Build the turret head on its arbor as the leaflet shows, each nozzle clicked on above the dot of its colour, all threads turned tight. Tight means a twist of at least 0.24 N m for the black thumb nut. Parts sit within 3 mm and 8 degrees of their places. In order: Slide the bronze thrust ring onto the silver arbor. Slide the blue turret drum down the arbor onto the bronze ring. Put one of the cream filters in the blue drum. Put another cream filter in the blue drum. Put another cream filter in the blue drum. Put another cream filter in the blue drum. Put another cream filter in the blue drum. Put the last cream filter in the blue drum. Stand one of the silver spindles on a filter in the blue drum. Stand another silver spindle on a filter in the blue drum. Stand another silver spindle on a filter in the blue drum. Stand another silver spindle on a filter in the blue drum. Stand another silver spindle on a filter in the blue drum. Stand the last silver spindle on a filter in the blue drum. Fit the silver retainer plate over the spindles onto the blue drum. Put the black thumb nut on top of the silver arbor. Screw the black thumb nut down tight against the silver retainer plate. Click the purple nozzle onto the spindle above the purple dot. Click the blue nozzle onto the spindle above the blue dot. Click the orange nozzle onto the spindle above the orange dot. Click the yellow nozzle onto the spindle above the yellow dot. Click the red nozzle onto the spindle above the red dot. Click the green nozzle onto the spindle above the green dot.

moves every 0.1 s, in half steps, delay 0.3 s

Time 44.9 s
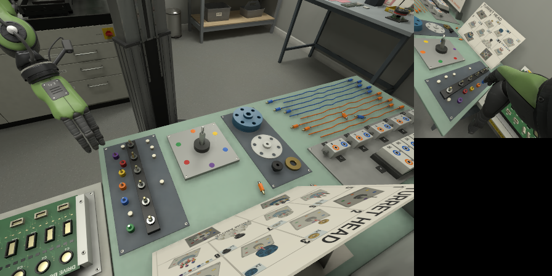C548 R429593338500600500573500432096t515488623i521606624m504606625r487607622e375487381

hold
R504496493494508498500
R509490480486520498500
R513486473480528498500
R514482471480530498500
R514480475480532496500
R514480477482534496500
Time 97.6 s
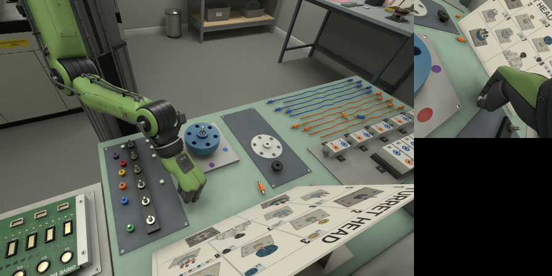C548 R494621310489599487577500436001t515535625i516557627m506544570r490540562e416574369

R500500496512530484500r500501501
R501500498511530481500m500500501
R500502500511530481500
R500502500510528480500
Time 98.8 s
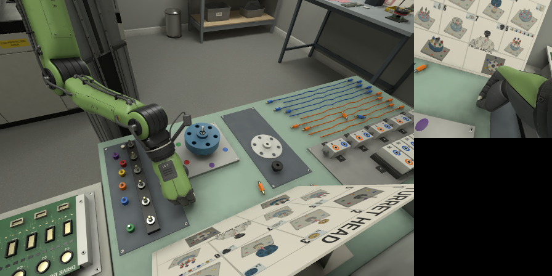C548 R496621310534594508523500403001t515535625i516557627m506544568r490542560e410575369

R500510500
hold
hold
Rt501505499i500494498
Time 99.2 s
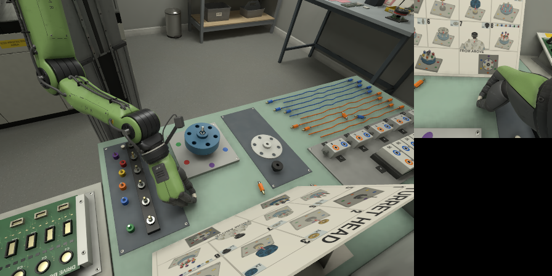C548 R496622310549587507513500401001t515535625i516557627m506544568r490542560e406575370

R500504500500500500500t500502500i500498500
Rt500499500i500501500
R500504500t500498500i500502500
Rt500496500i500503500
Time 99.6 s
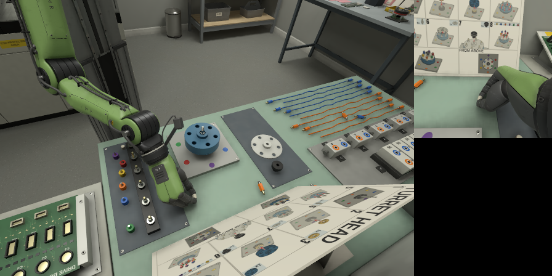C548 R497622310550587507513500401001t515535625i516558627m506544568r490542560e406575370

Rt500495500i500504500
Rt499490500i499510499m500500502r500499503
Rt499490499i499511498m500499503r500499504
Rt498491499i498510498m500499504r500499504
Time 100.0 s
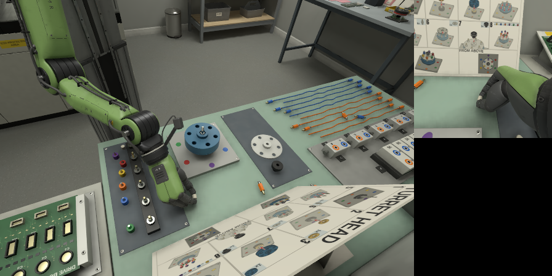C548 R497622309550586507513500401004t516533625i516559627m506544568r490542560e406575370

Rr500500503
Rt499499500i499500500m500501503
Rt499503501i500499501r500500501
hold
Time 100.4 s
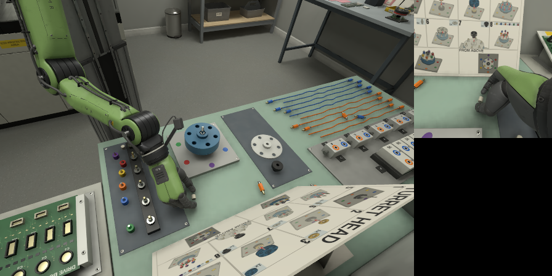C548 R497623309550586507513500401016t516525623i515570624m506543572r490540564e406575370

Ri500497501
Rt499500500i500499500
Rt500506499i501495499m500500499r500500499
R501502498t500509498i501492498m500500497r500500497
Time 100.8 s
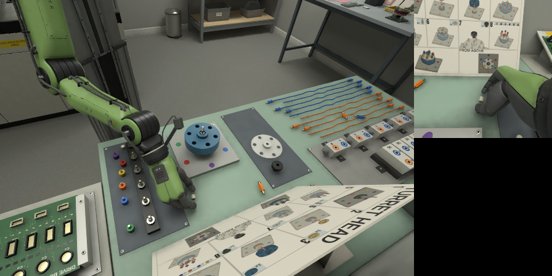C548 R497623310550586507513500401017t516525624i515570625m507544574r490541566e406575370

R501496498
R499488497m500500497r500500497
R501474498498500503500i500498500m500500497r500500497
R500468500499498509500t500501500m500500497
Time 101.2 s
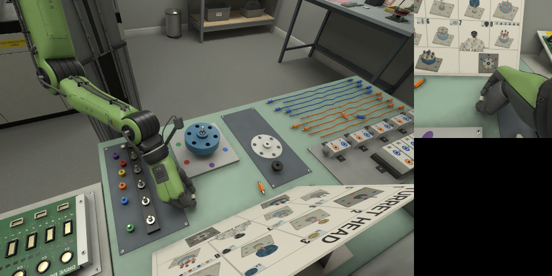C548 R497623310550587507513500401008t516531623i516564624m507544572r490541564e406575371

R504472500497494517500t499494502i499504502m500499504r500500504
R506486501495488523500m499500506
R507494500496482526500
R505496499493480526500i500501500r500500502
